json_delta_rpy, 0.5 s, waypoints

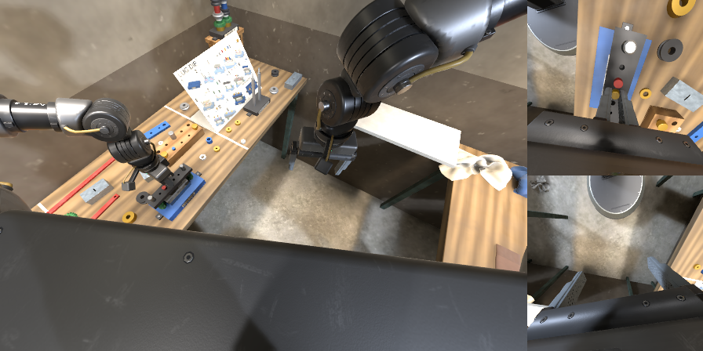R 374 -96 298, 0 0 -100, 0 100 0, 110. L 365 388 115, 0 0 -100, 43 90 0, 13. Base. Camera 115 8 700, 48 6 -88, 12 -99 0

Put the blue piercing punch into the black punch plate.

{"right": {"position": {"x": 0.0, "y": -0.1, "z": 0.0}}, "left": {"position": {"x": 0.2, "y": 0.2, "z": 1.2}, "rotation": {"roll": 0.1, "pitch": 0.0, "yaw": 0.0}, "grip": 0.26}}
